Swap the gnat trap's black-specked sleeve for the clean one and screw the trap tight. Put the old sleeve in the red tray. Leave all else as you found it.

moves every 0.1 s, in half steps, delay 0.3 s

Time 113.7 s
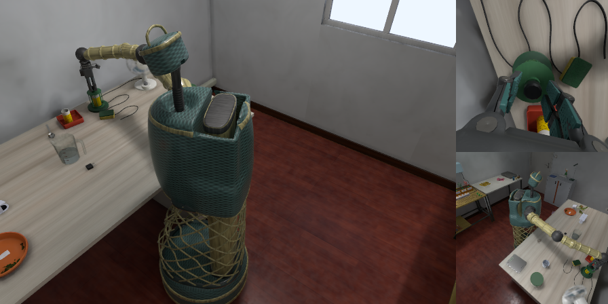C541 R270798762501600500548499412049e380720718

R498498498500398500500
R500498498500402500500
R500498500500414500500
R500498500500432500500
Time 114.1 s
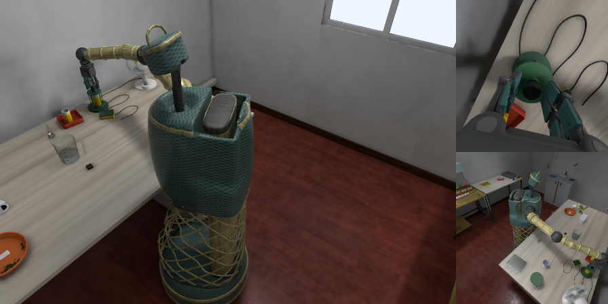C541 R270798762501600500596499471049e381722719

R500500498500456500500
R502500498500476500500
R502498498500490500500
hold
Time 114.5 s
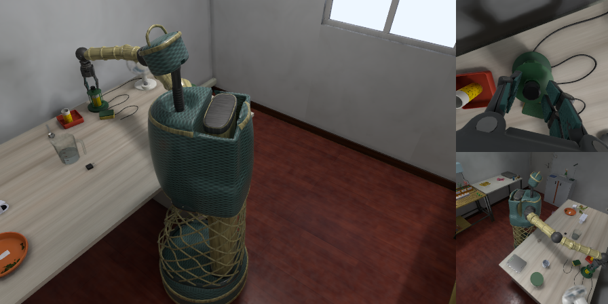C541 R270798762500600500594500535049e381723719

hold
R500498498500500500460
R500498498500500500460
R500498498500500500460
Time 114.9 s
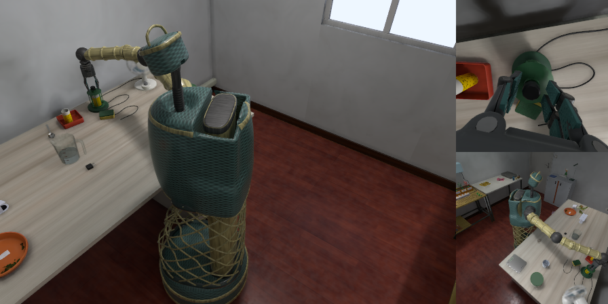C541 R270798762501600500589500546049e381724720

R500498498500500500490
R500498498502506500490
R500498500500540500490
R500498500500578500500
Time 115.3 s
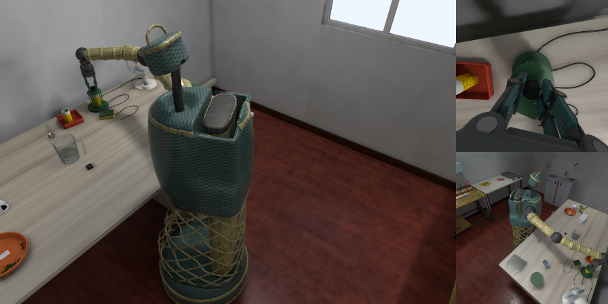C541 R270798762500600500589500546030e381724720

R500500500500596500500
R500500500500602500500
R500500500500602500500e494488496
R500500500500602500500
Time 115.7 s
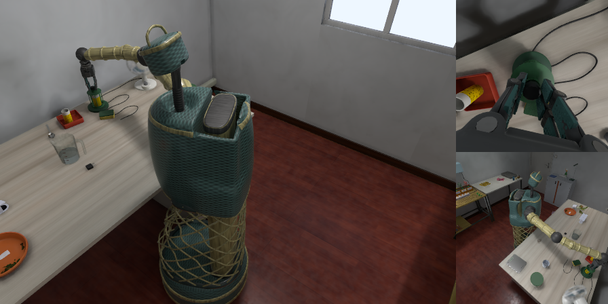C541 R270798762500600500598500517030e381723719

R500500500500602500500
R498500502500602500500
R498500502500602500500
R500502502500602500500
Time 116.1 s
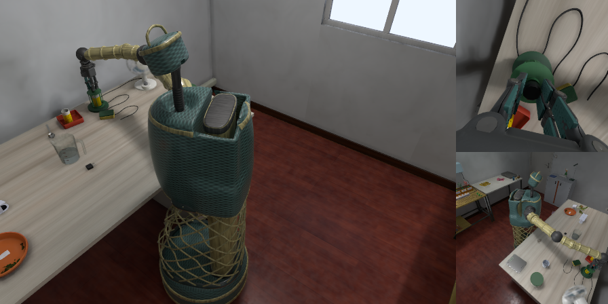C541 R270798762500600500583500444030e381721719

R500502500500602500500
R500502502500602500500
R500504502500602500500
R500504502500602500500
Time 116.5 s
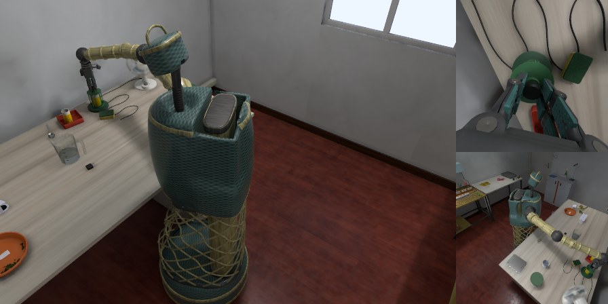C541 R270798762500600500520500402030e380719718

R500504502500602500500
R500506502500600500500
R500506504500584500500e493488490
R502506504500562500500
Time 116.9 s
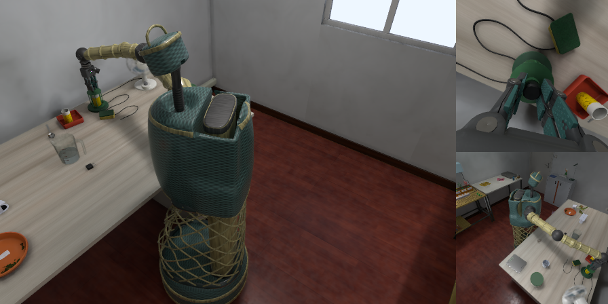C541 R270798762500600500439500421030e379717717

R502506504500534500500
R502506504500512500500
hold
hold
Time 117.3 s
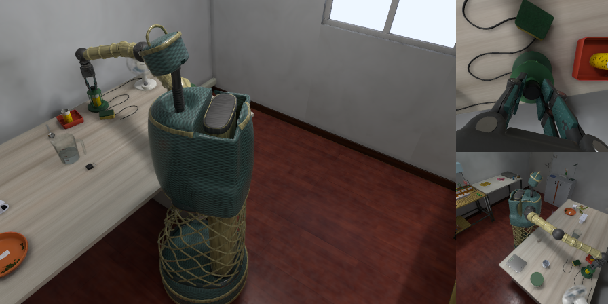C541 R270798762500600500407500462030e378715716

R502506504500544500500
R502508504500584500500
R502508504500582500500
R502508504500562500500
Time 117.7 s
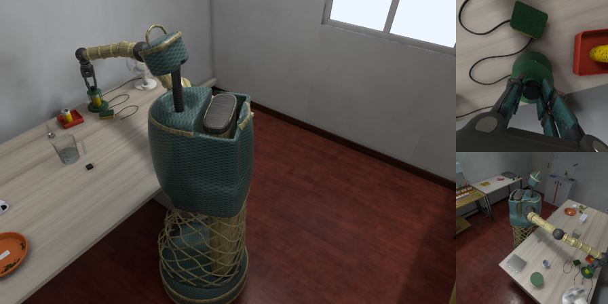C541 R270798762501600500406501467030e378715715

R504508504500536500500
hold
hold
R504508504500544500500
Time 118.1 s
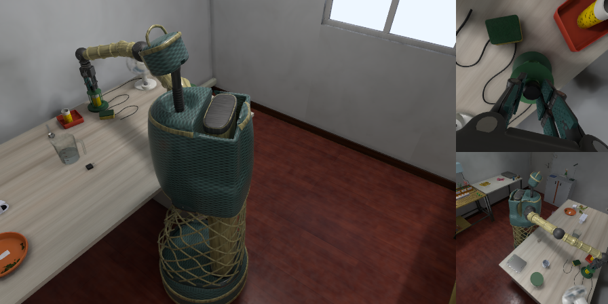C541 R269798762501600500402501522030e377714714

R504508502500584500500
R504508502502582500500
R504508502502564500500
R504508502500538500500
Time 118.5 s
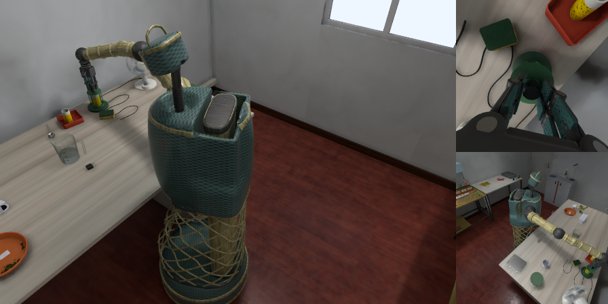C541 R269798762500600500408501540030e376714714

hold
hold
R504508502500526500500
R502508502500546500500
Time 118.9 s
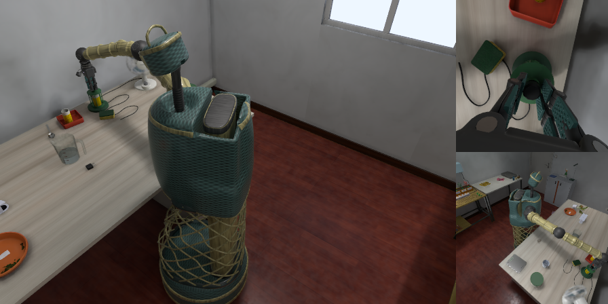C541 R270798762500600500436500577029e376712713

R502508500500544500500
R502508500500534500500
R502508500500522498500
hold
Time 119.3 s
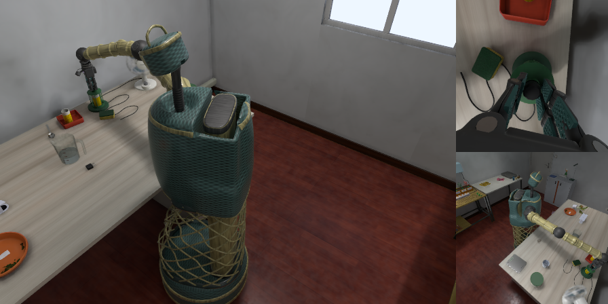C541 R270798762500600500450500586029e376712713

R500508498500504500500
hold
hold
R500508498500520500500
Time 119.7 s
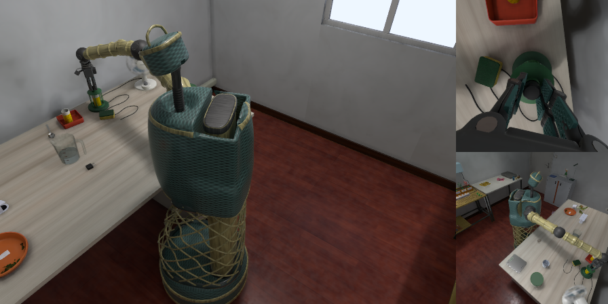C541 R270798762500600500463500593029e376711713

R500508498500534500500
R500510498500534500500
R500510500500526500500
hold
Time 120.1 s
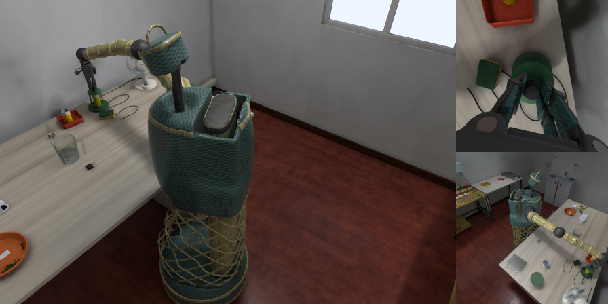C541 R270798762500600500471500596029e376711713

hold
R500510500500506500521
hold
hold
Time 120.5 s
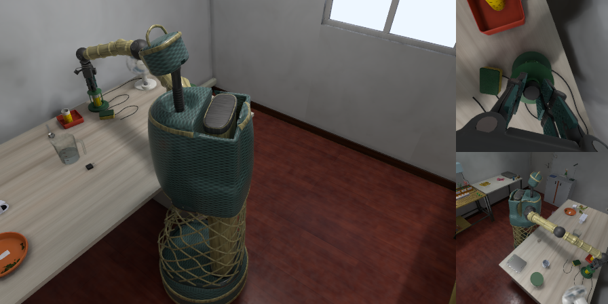C541 R270798762500600500484500599029e376710713

hold
R500494496500500500500
hold
hold
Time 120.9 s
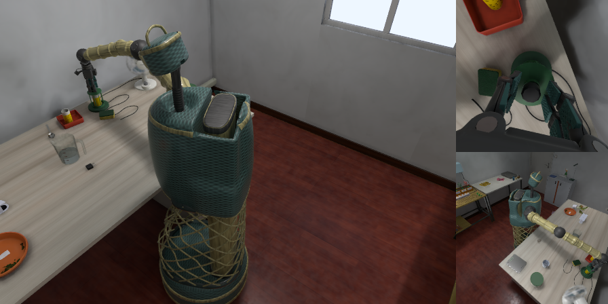C541 R270800763500600500486500599050e376711713

hold
R500490500500500500504
R500478498500500500514
R502462494502500502500
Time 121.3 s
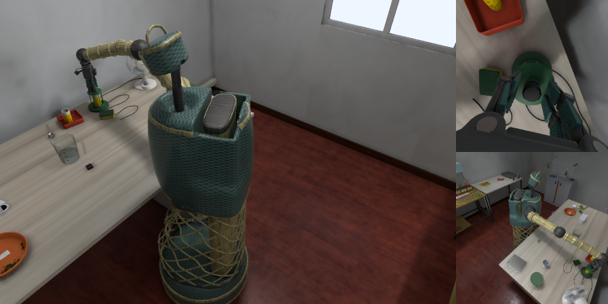C541 R270799762500600500486500599050e375711713

R509450490504500504511
R519442483509500511500
R529438477513500517511
R538438470515500521500
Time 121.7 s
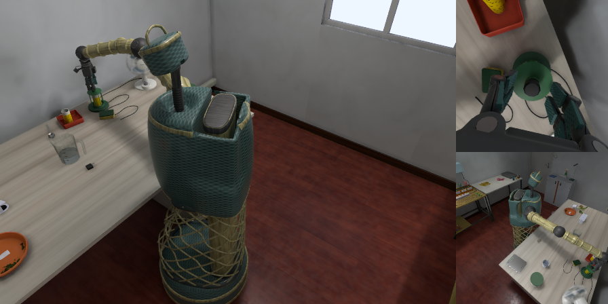C541 R270794762499600501486499599068e377708713

R540444466517500521507
R538452466517500521500e593442521
R534458468515500521500e578442508
R527468473511498515500e543428480
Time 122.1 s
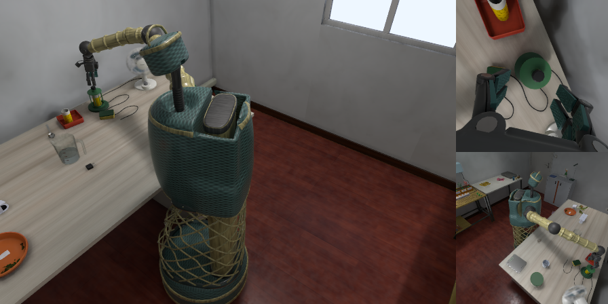C541 R277781757486598512487487598089e393692718

R517476479509498511500e510420456
R509484488e496440460
R504490494502502500503
R502498500500502500500
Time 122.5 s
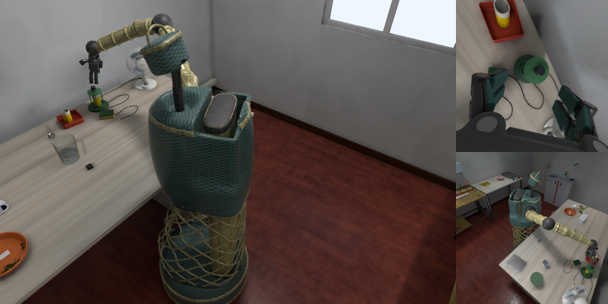C541 R284773751472594522489474596092e409677718

hold
hold
hold
hold
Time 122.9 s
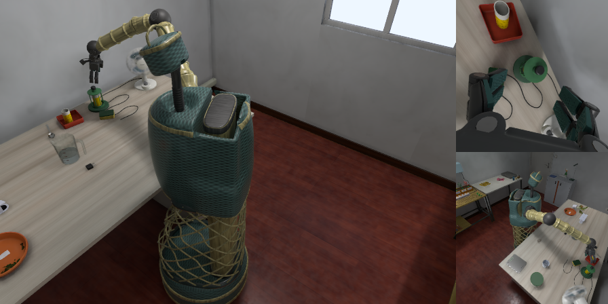C541 R285772750471593524491472596095e409669712

hold
hold
hold
hold
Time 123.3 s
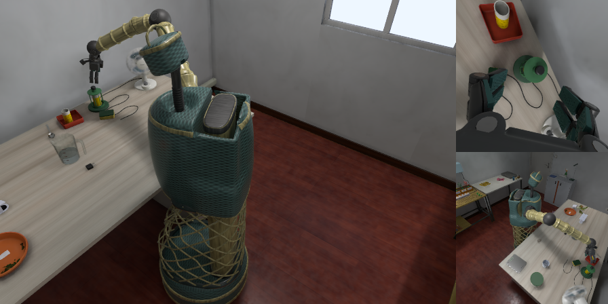C541 R285771750471593524491472596095e409669713

hold
hold
hold
hold
